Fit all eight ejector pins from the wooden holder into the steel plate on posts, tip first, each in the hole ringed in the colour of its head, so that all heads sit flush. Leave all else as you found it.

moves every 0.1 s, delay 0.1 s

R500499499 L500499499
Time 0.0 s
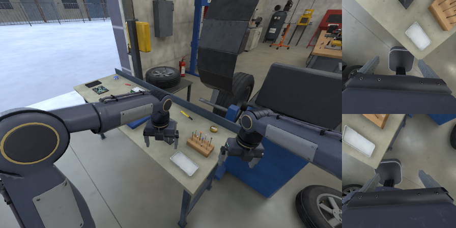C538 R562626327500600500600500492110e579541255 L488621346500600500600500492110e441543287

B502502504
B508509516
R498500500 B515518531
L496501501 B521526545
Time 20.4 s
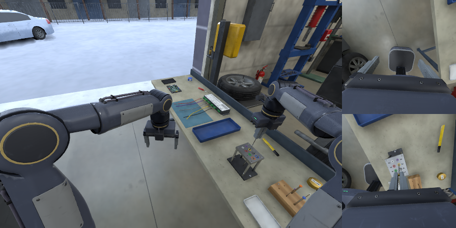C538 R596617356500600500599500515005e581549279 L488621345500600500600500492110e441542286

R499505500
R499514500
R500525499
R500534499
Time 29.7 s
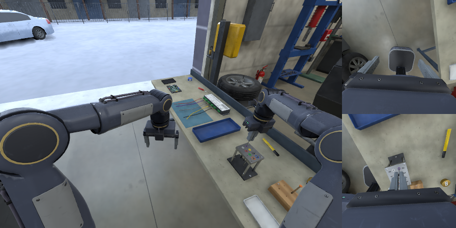C538 R593632361500600500599500516003e582553286 L488621345500600500600500492110e441542286

R500524499
R500516499
R499507499
hold
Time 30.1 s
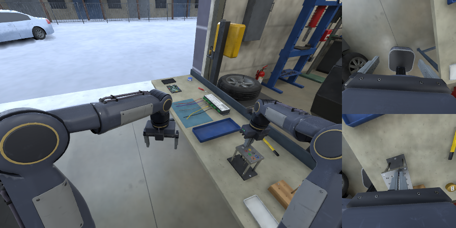C538 R594640361500600500599500516003e583554288 L488621345500600500600500492110e441542286

hold
hold
R500498499500500500512
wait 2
R499499499
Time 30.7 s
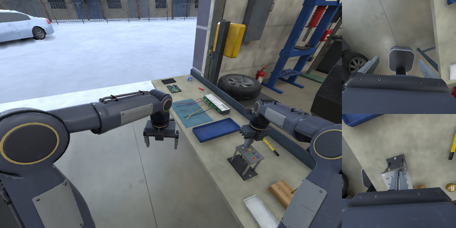C538 R594640361500600500599500516010e583554288 L488621345500600500600500492110e441542286

hold
hold
hold
hold
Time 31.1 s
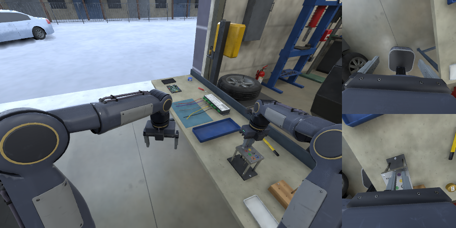C538 R593640361500600500599500516015e583554288 L488621345500600500600500492110e441542286

R501492497500500500504
R505485493
R514486481
R524493469
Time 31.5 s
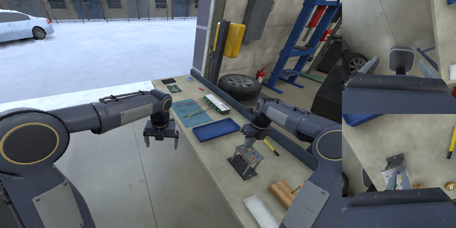C538 R595636359500600500599500516019e584552284 L488621345500600500600500492110e441542286

R530498462
R532501460
R531502460
R532502459
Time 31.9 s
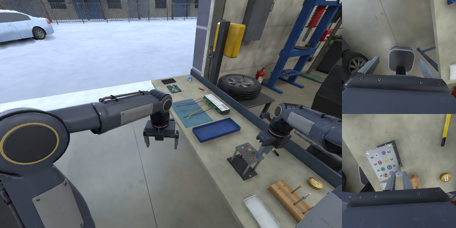C538 R609635343500600500599500516019e587548272 L488621345500600500600500492110e441543287

R532501459
R532502460
R531504461
R528506463
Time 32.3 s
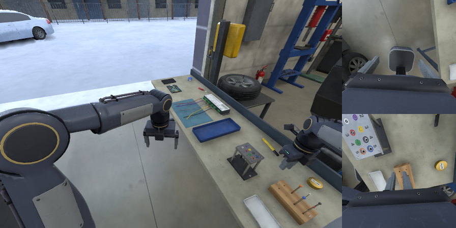C538 R623637326500600500599500516019e588546262 L488621346500600500600500492110e441543287

R521513473
R513520482
R506519492
R501513497
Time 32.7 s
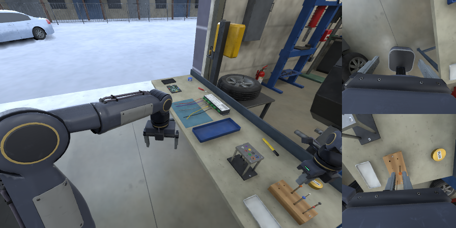C538 R631644316499600500599501516019e590547262 L488621346500600500600500492110e441543287

R499506499
hold
hold
R499499499
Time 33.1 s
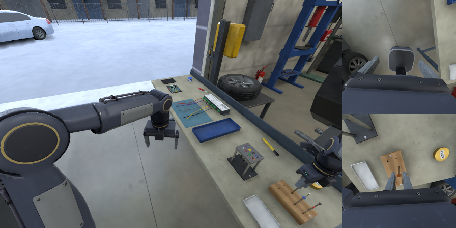C538 R632646315500600500599500516019e590547262 L488621346500600500600500492110e441543287

R499499499500500500481
hold
hold
hold
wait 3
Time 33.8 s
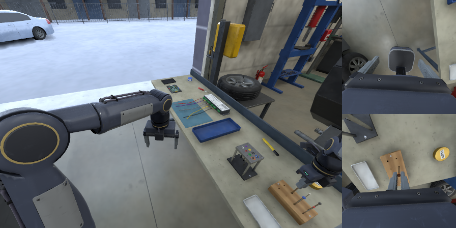C538 R632646315500600500599500516009e590547262 L488621346500600500600500492110e441543287

hold
R499491499
R499481499
R499467500
R497457501
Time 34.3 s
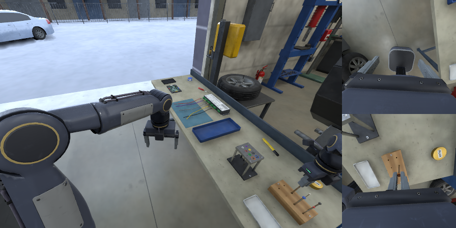C538 R631639315500600500599500516009e588546259 L488621346500600500600500492110e441543287

R489455507
R480458514
R472467521
R465475525
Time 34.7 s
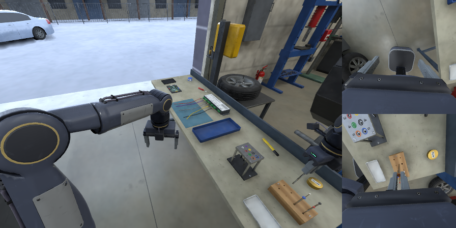C538 R624621322500600500599500516009e585543256 L488621346500600500600500492110e441543287

R463480527
R462480528
R461484528
R463490527
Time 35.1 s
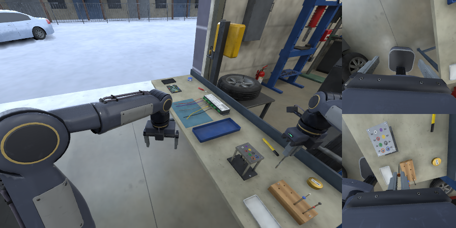C538 R608613334500600500599500516009e584543260 L488621346500600500600500492110e441543287

R467497524
R472502520
R480505514
R487504508501500500500
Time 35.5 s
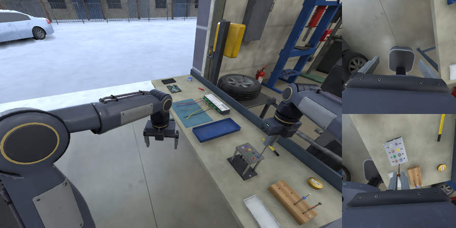C538 R596613343500600499599500516009e583544266 L488621345500600500600500492110e441543287

R494501503
hold
hold
hold
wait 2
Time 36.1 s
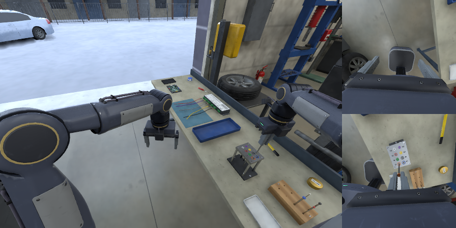C538 R594614344500600500599500516009e583545267 L488621345500600500600500492110e441543287

hold
R499503499
R499506499
R499507499
R499507499
hold
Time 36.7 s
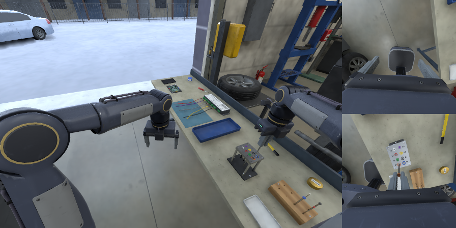C538 R594617344500600500599500516009e583545267 L488621345500600500600500492110e441542287

hold
hold
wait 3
R500500499
R500498499
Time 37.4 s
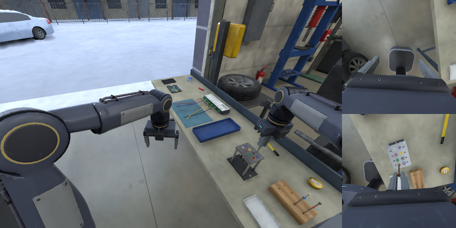C538 R594617344500600500599500516009e583545267 L488622346500600500600500492110e441543287

hold
R499499498
R499501498
R499503499
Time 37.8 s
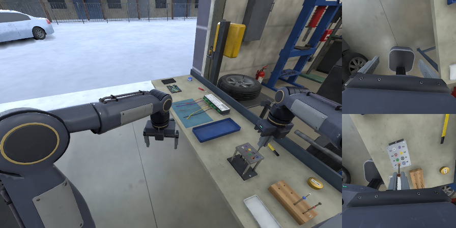C538 R594617344500600500599500516009e583545267 L488621345500600500600500492110e441542287

hold
hold
hold
R500505499
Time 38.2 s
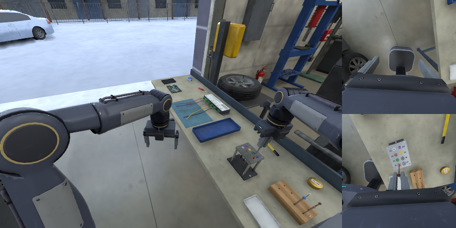C538 R594618344500600500599500516009e583545267 L488621345500600500600500492110e441543287

R500513499
R499525499
R499534500
R500535500
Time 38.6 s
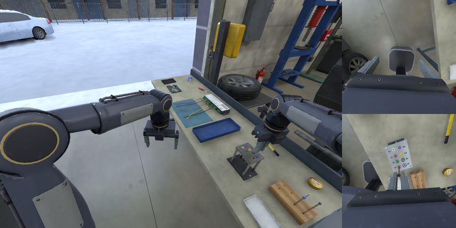C538 R594628344500600500599500516009e584546270 L488621345500600500600500492110e441543287

R500533499
R499524499
R499514499
R499506499
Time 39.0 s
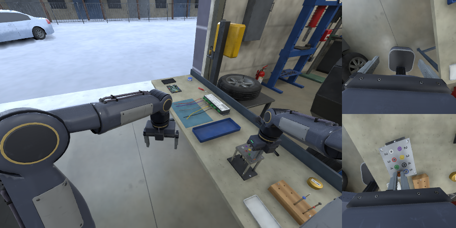C538 R594639344500600500599500516009e585547273 L488621345500600500600500492110e441542287

hold
hold
R499498499500500500510
hold
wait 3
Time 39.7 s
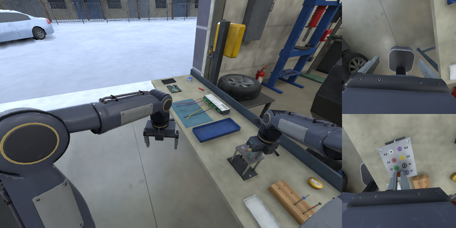C538 R594640344500600500599500516011e585548273 L488621345500600500600500492110e441543287

hold
hold
hold
R502492497
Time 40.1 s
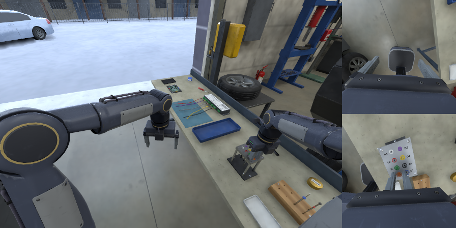C538 R594639344500600500599500516019e585548273 L488621345500600500600500492110e441543287

R505485492
R515487480
R526493466
R532498460
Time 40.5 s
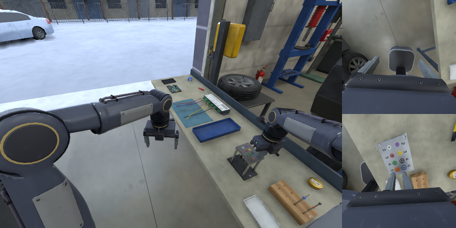C538 R599635338500600500599500516019e585545265 L488621345500600500600500492110e441543286

R532501458
R532503458
R532503459
R532504459
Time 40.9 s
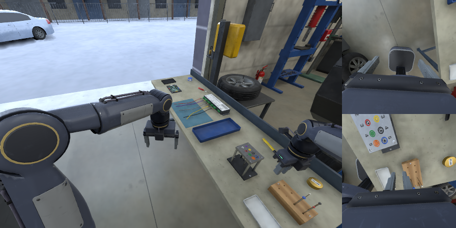C538 R614636320500600500599500516019e584543255 L488621346500600500600500492110e441543287

R531506460
R523514470
R515520481
R506520490
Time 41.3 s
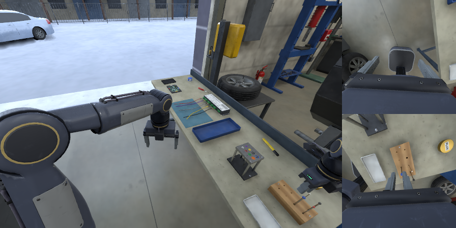C538 R626641306500600500599500516019e585543253 L488621346500600500600500492110e441543287

R501514496
R499506499
hold
hold
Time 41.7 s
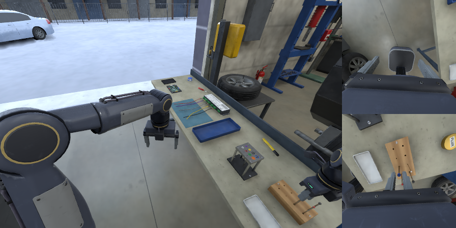C538 R627646304500600500599500516019e586543254 L488621346500600500600500492110e441543287

R499499499500500500481
hold
hold
hold
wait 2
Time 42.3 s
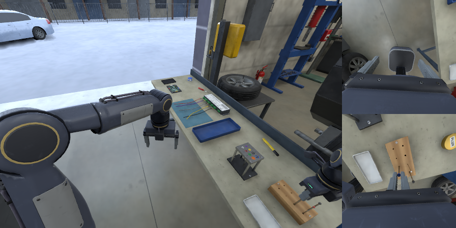C538 R627646304500600500599500516009e586543254 L488621346500600500600500492110e441543287

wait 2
R499490499
R499480500
R499467500
R498456502
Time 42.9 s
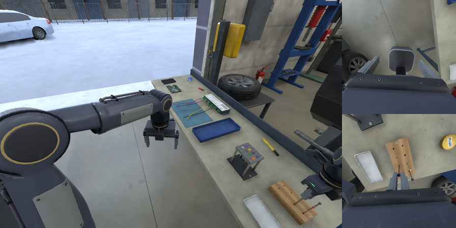C538 R627641304500600500599500516009e584542250 L488621346500600500600500492110e441543287

R491455511
R484458522
R478469531
R474477538
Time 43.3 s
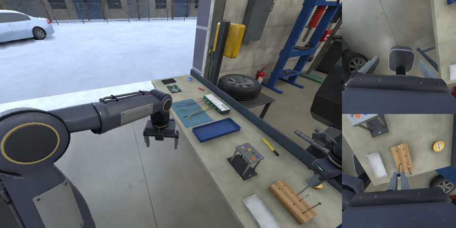C538 R622622311500600500599500515009e582541249 L488621346500600500600500492110e441543287

R473481540
R473482540
R472484541
R472488540
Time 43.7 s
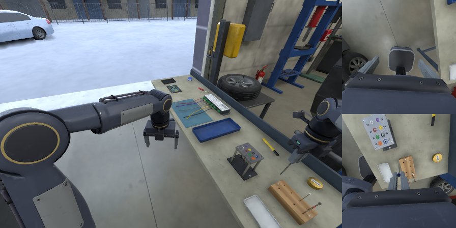C538 R611614329500600500599500515009e584543258 L488621346500600500600500492110e441543287

R475496536
R480502528
R486504520
R492504512
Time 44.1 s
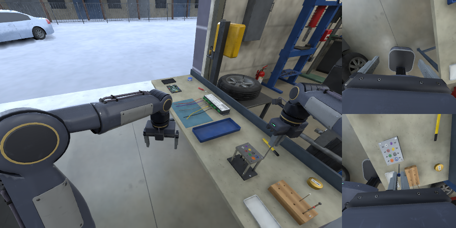C538 R601613343500600499599500516009e584546268 L488622345500600500600500492110e441542286

R495502505
hold
hold
hold
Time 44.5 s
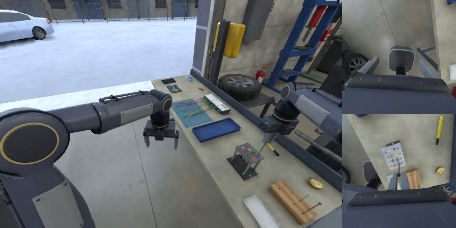C538 R599614346500600500599500516009e584546269 L488621345500600500600500492110e441542287

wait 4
R499502499
R499506499
R500508499
R500507499
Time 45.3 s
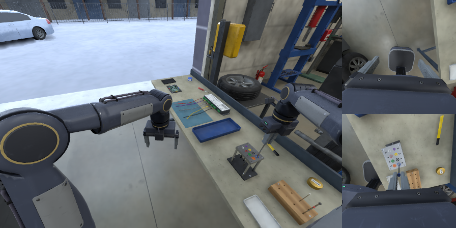C538 R599616346500600500599500516009e584546270 L488621345500600500600500492110e441543287

R499503499
R499501499
hold
hold
R499505499
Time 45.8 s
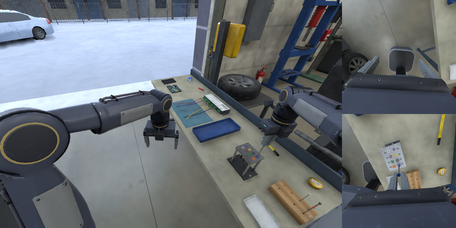C538 R600618346500600500599500516009e584546270 L488621345500600500600500492110e441543287

R499513499
R500524499
R500533499
R500536499
